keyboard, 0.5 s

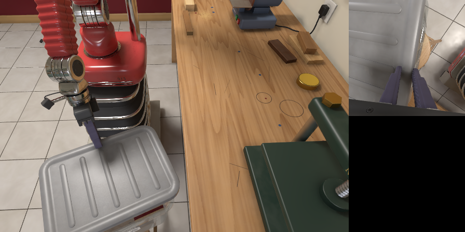R -265 662 419, 13 95 -27, -40 30 87, 24. Camera 1470, 0 78 63, 100 -1 0

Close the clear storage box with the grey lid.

> a2 f64 s6 x24
